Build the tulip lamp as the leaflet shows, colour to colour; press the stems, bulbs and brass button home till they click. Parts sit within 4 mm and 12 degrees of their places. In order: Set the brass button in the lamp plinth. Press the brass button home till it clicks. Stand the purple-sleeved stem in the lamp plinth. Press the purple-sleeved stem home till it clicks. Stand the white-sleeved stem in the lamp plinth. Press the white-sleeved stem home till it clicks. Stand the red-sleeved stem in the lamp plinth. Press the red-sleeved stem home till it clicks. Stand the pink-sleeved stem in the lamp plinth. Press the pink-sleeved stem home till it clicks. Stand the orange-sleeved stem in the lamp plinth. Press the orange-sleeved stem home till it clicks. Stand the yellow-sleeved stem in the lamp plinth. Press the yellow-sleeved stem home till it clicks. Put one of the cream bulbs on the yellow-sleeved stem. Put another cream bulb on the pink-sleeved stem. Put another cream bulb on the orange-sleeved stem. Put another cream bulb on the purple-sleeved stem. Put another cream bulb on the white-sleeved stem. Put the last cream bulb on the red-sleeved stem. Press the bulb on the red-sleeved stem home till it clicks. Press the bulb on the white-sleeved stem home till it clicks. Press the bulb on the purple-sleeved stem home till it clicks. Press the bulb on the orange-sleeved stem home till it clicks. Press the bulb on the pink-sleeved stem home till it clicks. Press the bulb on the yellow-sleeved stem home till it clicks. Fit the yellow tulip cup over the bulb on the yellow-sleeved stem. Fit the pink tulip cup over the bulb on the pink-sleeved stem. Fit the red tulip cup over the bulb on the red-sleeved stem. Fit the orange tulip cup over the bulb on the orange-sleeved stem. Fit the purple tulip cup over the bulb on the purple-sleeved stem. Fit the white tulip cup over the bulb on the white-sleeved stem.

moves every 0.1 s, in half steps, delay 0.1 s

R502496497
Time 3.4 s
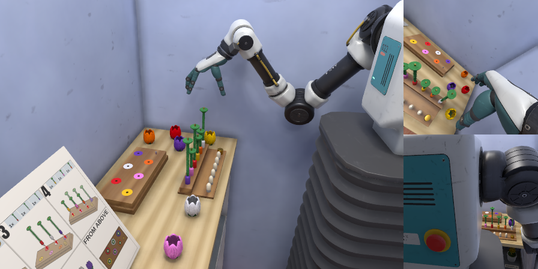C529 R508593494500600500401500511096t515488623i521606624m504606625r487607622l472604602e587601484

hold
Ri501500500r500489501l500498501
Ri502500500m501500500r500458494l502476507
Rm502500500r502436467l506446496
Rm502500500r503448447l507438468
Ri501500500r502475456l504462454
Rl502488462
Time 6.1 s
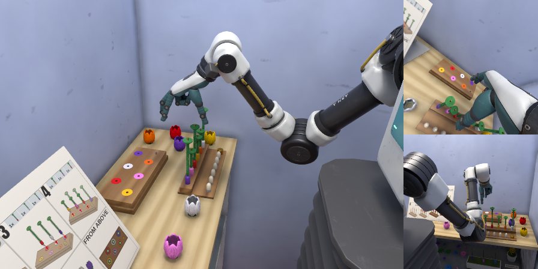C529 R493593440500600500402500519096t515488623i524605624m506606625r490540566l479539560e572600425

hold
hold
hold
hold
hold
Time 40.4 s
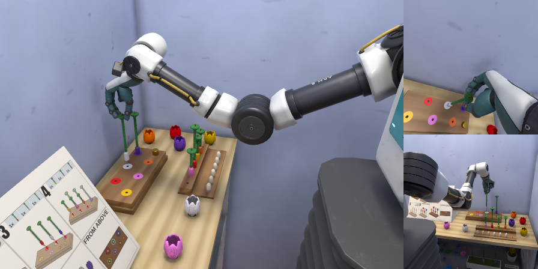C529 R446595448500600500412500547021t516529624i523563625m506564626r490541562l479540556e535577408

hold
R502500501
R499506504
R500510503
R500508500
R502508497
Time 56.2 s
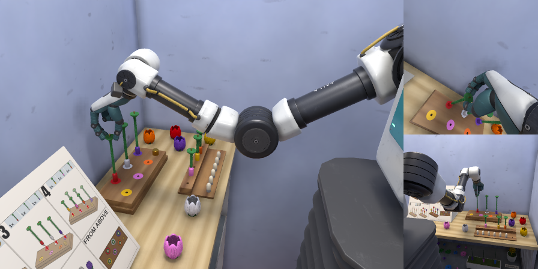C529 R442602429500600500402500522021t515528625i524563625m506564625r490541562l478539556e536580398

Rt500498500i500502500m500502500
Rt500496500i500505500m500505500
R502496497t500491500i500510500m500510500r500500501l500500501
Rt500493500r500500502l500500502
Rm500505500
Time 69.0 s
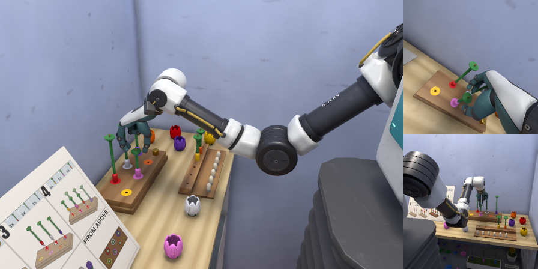C529 R458615435500600500402500522039t515520624i524573626m506574625r490541566l479539560e550595403

R531496488501502498500
R522504491
R512512494
R507520498
R504526498
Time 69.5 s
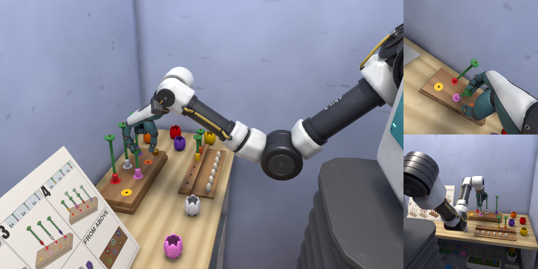C529 R463614434500600500403500523039t515520624i524573626m506574625r490541566l479539560e553598402

R507536498i499500500
R511548495i499501500
R512558497
R510550497m501501501
R506528499m501500502
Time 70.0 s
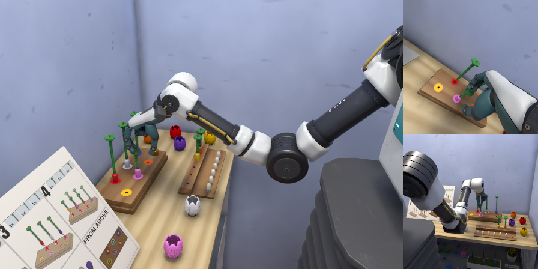C529 R462616434494600501403494523039t515520624i524574624m506574624r490541566l479539560e556599402

R503506500
R498484499i499499501
R500476497
R500478497
Ri501500500
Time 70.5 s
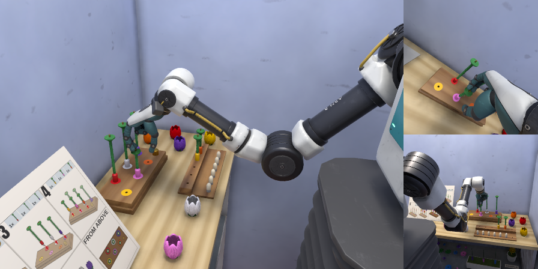C529 R462614434499600500403499523039t515520624i523574625m507574626r490541566l479539560e554598402

Rm500500499
R502494497
R500494497t500495500i500505500m500505500
R500486497
R503474500
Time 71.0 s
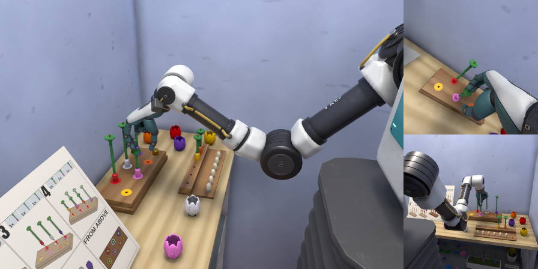C529 R463612434500600500403500523041t515519624i524575625m507575625r490541566l479539560e553597402

R509466504
R519468514499498502500
R541478535
R563488556
R578498570500498500500
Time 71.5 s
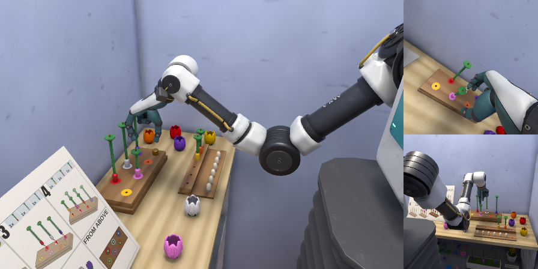C529 R466606438499600500402499522049t515515624i524578625m507579626r490541566l479539560e554597407

R585502577
R586504578
R585504577
R585506577501498498500
R583508576
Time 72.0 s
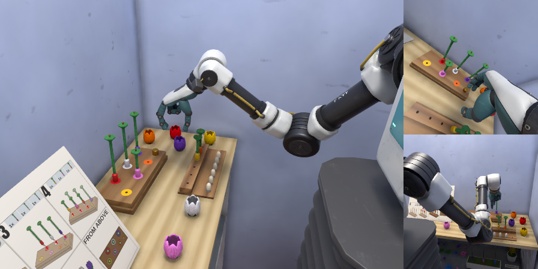C529 R487608458499600500402499521049t515515624i524578625m507579626r490541566l479539560e578598433

R575512567
R563516556
R541520535
R520520517500498500500
R505512504
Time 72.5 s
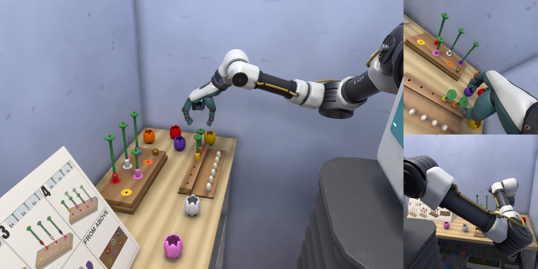C529 R504612474500600500402500520049t515515624i524578625m507579626r490541566l479539560e605581456

hold
hold
hold
R501498498
hold
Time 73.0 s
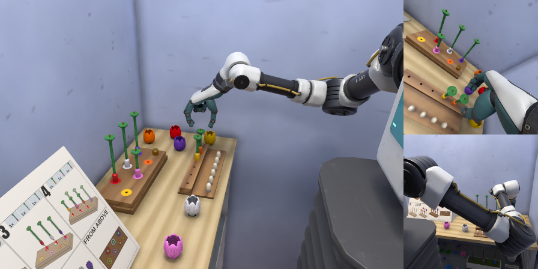C529 R504614475500600500402500519049t515515624i524578625m507579626r490541566l479539560e606581456

R500502497t500506500i500495500m500494500
R498512499
R498520499t500506500i500495500m500494500
R498522499t500504500i500495500m500494500
R500518497t500504500i500495500m500494500
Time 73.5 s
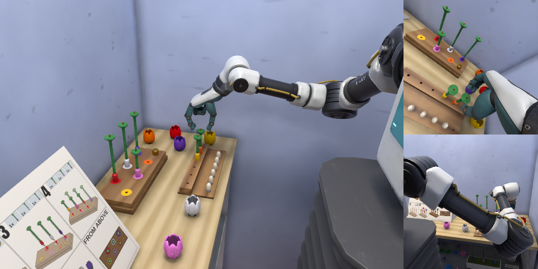C529 R504617475500600500402500519037t515521624i524573625m507572626r490541566l479539560e606582455

R500512497t500504500i500495500m500494500
R500504497t500504500i500495500m500494500
R500500497t500504500i500495500m500494500
Rt500501500i500495500m500497499
Rt500499500i500494500m500499499
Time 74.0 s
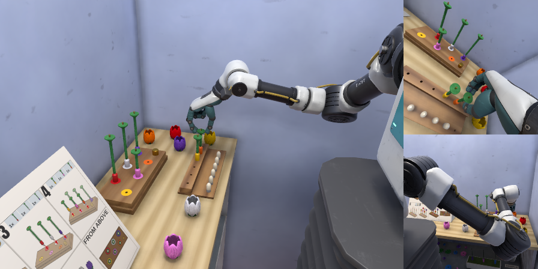C529 R504620475500600500402500519025t515525625i524565626m507565626r490541566l479539560e605585453

Ri500494500
Rt500504499i500499499m500498499
Rt501507499m499497499r500500499l500500498
Ri499500499r500500497
Rl500500497
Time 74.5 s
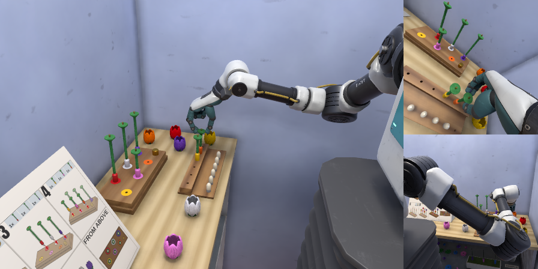C529 R504620475500600500402500519023t515525624i524563625m506564625r490541565l479539559e605585453

R500498497
hold
R498498499
Rt500504499r499501499
hold
hold
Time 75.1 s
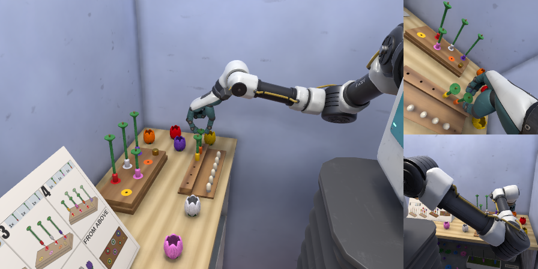C529 R504620475500600500402500519022t515526624i523563625m506563625r490541562l479539556e605585453

R500488497
R500478497
R500466497
R500462497
R490460493t499503500i500497500l500501499
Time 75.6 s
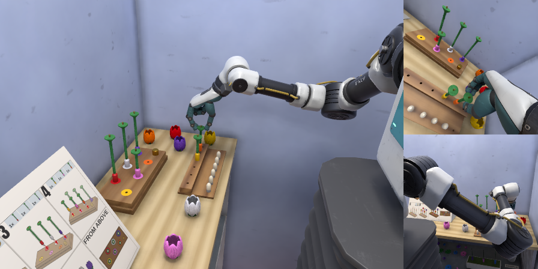C529 R504616475500600500402500519022t515526624i523563625m506563625r490541562l479539556e605583454

R476466485
R449472472500502500500
R422478460
R405484450
R397486444
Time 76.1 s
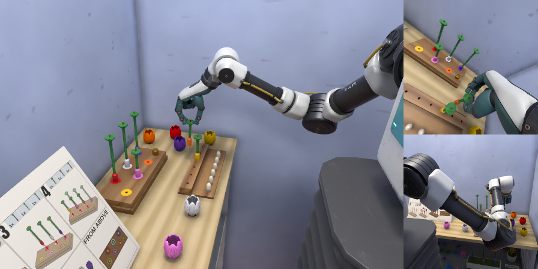C529 R493609469500600500402500520022t514526625i524562626m506563625r490541562l478540556e591590447

R397488444
R399490448
R409496455500502500500
R422504465
R450512480502502501500
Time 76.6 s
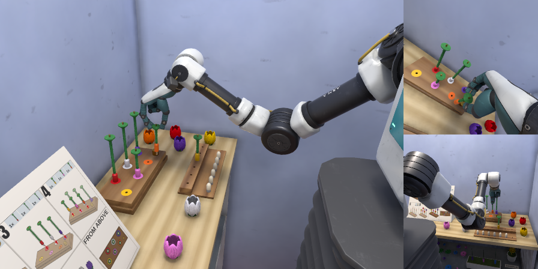C529 R467608456501600499402501521022t514526625i524562626m506563625r490541562l478540556e558593424

R474514491502502501500
R494508498
R500500497
hold
hold
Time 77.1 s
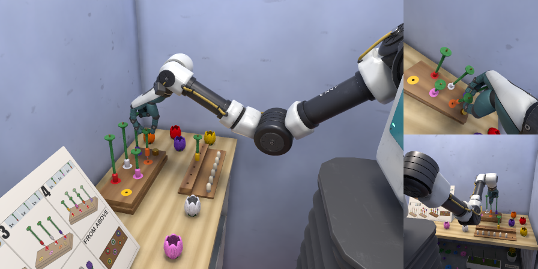C529 R462611455500600500402500522022t514526625i524562626m506563625r490541562l478540556e552591419

hold
hold
R503496500
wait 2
R502496497500502500500
hold
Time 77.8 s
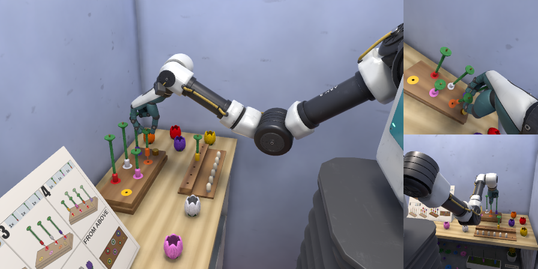C529 R462611455500600500402500522022t514526625i524562626m506563625r490541562l478540556e552591419

hold
R504500495
R505504494
R504508495
R502508497
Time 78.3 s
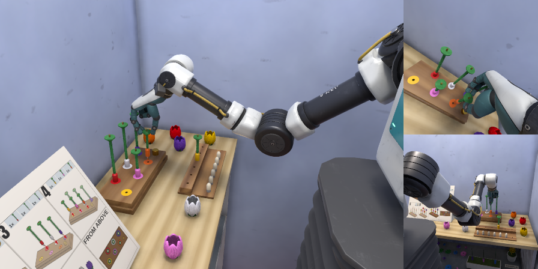C529 R462611455500600500403500523022t514526625i524562626m506563625r490541562l478540556e553591418

R502508497
R502506497
R501502498
R501498498t501504499i500499499m501498500
hold
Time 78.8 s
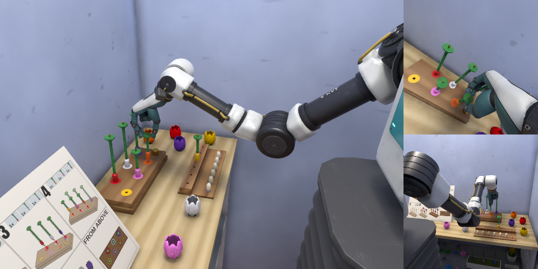C529 R462614454500600500403500523022t514526625i524562626m506563625r490541562l478540556e553592418

hold
R501502498
R498506499502498501500
R497510500
R497508500
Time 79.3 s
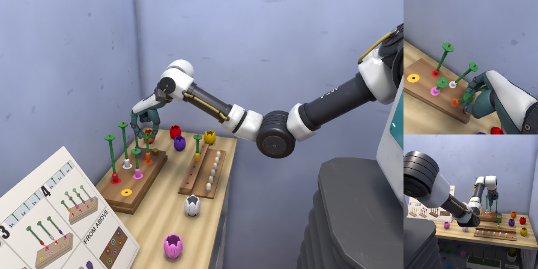C529 R462615455500600500403500522022t515526624i524563625m507563626r490541562l478540556e553592418

hold
hold
hold
Rt500502500i500499500m500499500
Rt500499500i499500500m500499500
Rt500498500i500502500m500502500
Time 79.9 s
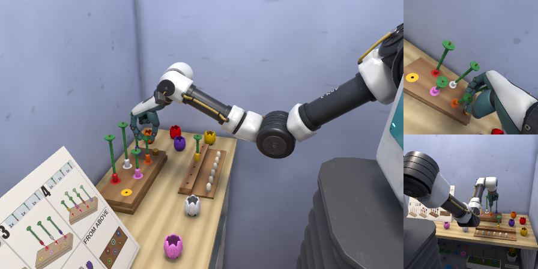C529 R461616455500600500402500522022t515526624i524563625m507563626r490541562l478540556e553592418

Rt500496500i500505500m500505500
Rt500492500i501510500m500512500r500500501l500500501
Rt500495500m500509500r500500502l500499502
Rt500498500i500506500l501499503
Rr500500502
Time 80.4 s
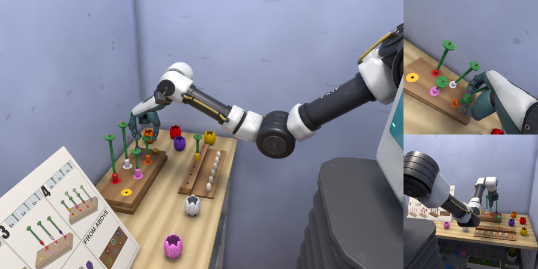C529 R461616455500600500402500522038t514519625i524571625m507573626r490541563l478540557e553592418

Rr500500502
Rl500500501
R502488497r500499501
R505478496
R514474495r500499501
R529484491
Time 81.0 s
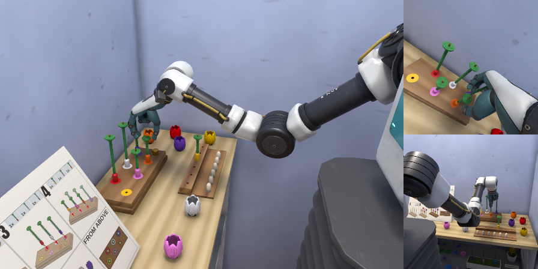C529 R462615455500600500402500522039t515520625i524574625m507574626r490541565l478539559e553592418

R532496491
R523504492
R512512494500502500500
R506520495
R505526496
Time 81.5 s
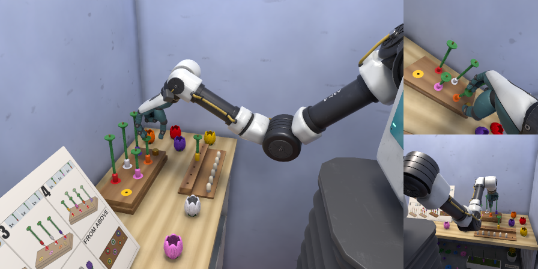C529 R467615454500600500403500522039t515520625i524574625m507574626r490540566l478539559e558595419

R508538496m499500500
R511550495
R511562495m499501501
R510552497
R508530499i500501502
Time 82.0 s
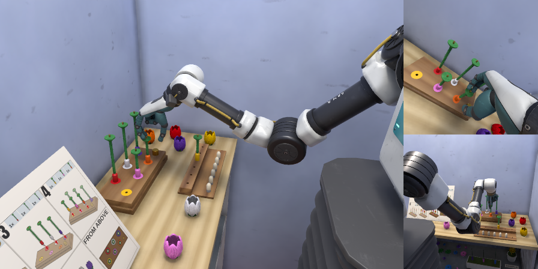C529 R467616453494600502403494523039t515520625i523573624m506573624r490540566l478539559e560597418

R503508500m500501502
R500488500
R500480500i501499501
R500480497
Ri500499500m500499500
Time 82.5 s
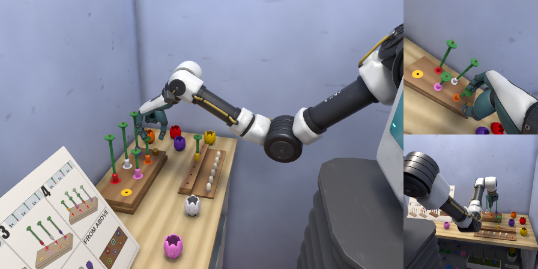C529 R467614454499600500403499523040t515520625i524574626m506575626r490540566l478539559e558596419

Ri500500499
Rm500499499
R501494498t500496500i500505500m500504500
R501486498t500495500i500506500m500505500
R503476500m500505500
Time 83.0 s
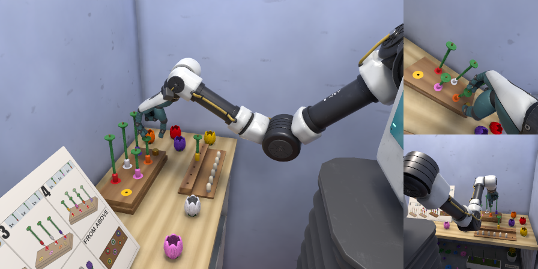C529 R467613454500600500403500523040t514519625i524575626m506574625r490540566l478539559e557595419

R514470501
R531474505499498502500
R561486515
R587496524
R607504529500498500500
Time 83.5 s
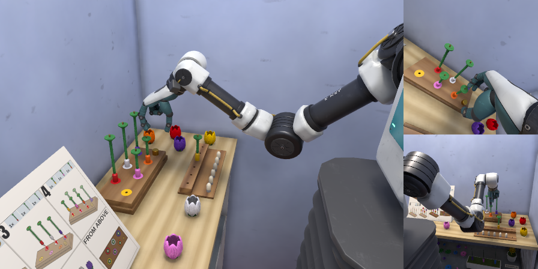C529 R472608455499600500402499522050t514515625i524579626m506579625r490540566l478539559e562596424

R610508529
R603512526500498497500
R589516521500498497500
R559518511
R530518503498498499500
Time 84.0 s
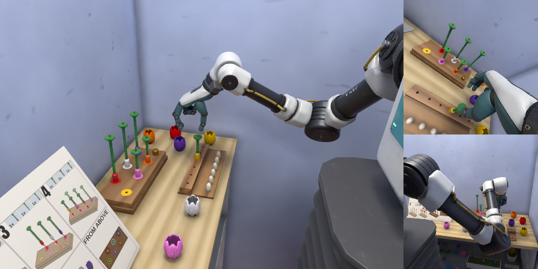C529 R498611463500600501402500521050t514515625i524579626m506579625r490540566l478539559e595593445

hold
hold
R498498499
hold
hold
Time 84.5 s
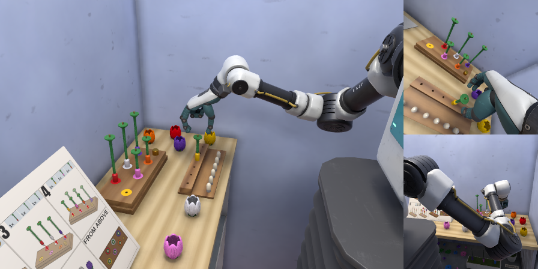C529 R502614464500600500402500520050t514515625i524579626m506579625r490540566l478539559e602590449

hold
R500498497
R498500499
hold
hold
hold
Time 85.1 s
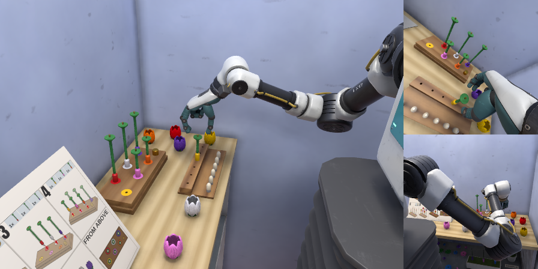C529 R502614464500600500402500520050t514515625i524579626m506579625r490540566l478539559e602590448

R500506497t501507500i500495500m500495500
R498516496
R498522496i500494500m500495500
R500520497502500501500t500505500i500494500m500495500
R501514498t500504500i500494500m500495500
R501506498t500504500i500494500m500495500
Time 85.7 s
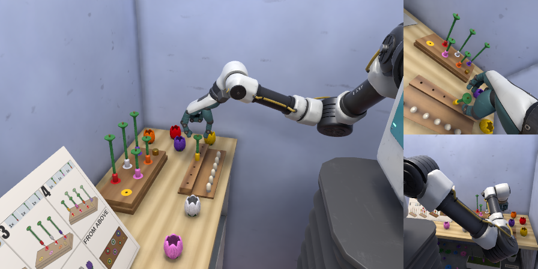C529 R502618464500600500402500520036t515522625i524573626m506573625r490540566l478539559e601592446

R498500499t500505500i500494500m500495500
Rt500505500i500494500m500495500
Rt500505500i500494500m500495500
Rt500500499i500499500m500495500
Rt500505498i499497499m500499499r500500499
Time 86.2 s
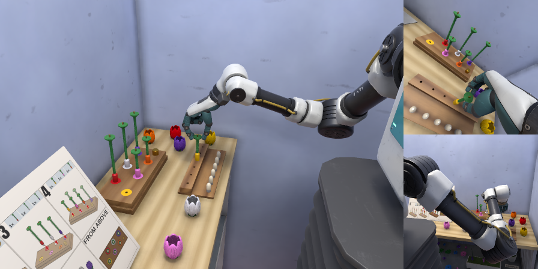C529 R502620464500600500402500520024t515527625i524565626m506566626r490540566l478539559e602593445

R501498498i499498499r500501498l501500498
Rt500507499i499497499m500499499r500500497
R500492497r500500497l501500497
R500482497
R500472497
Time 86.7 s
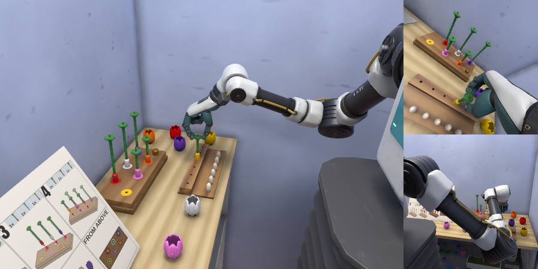C529 R502620464500600500402500520022t515528624i524564626m506566625r490540563l479539557e602593445

R500462497
R496458492
R489460487
R473466470
R450472446
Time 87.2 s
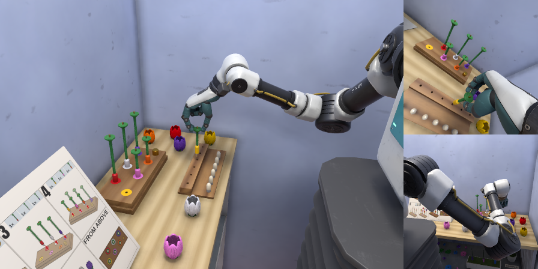C529 R501611463500600500402500520022t515528624i524564626m506565625r490540562l479539556e600591448

R432478427
R422482418
R420486414
R421488412500498500500
R422490413
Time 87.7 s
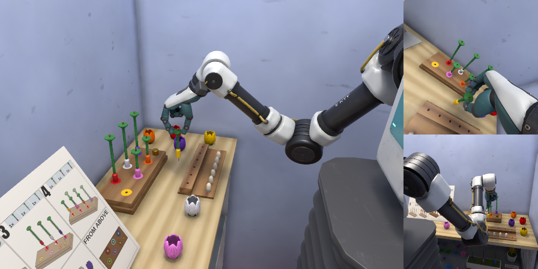C529 R485607446500600500402500520021t515529624i524564626m506565625r490540562l479539556e572602422

R423490416
R421492415
R421494415
R425500423502502501500
R432508437
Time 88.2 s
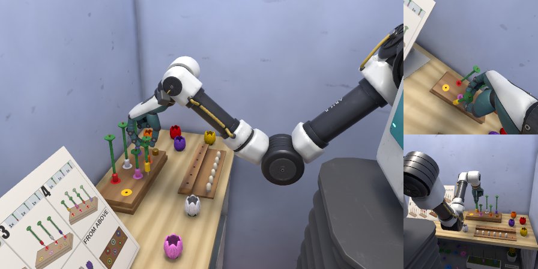C529 R464605425500600500402500519021t515529624i524564626m506565625r490540562l479539556e551597396

R450516460500504500500
R471522481500504500500
R491518496
R500508497500502503500
hold
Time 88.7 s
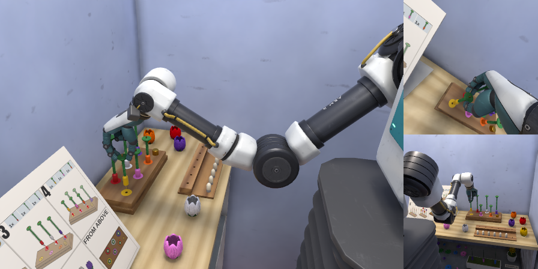C529 R453610416501600500402501521021t515529624i524564626m506565625r490540562l479539556e545592387

hold
hold
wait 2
R503496500t502504499m500498499r500501499
hold
hold
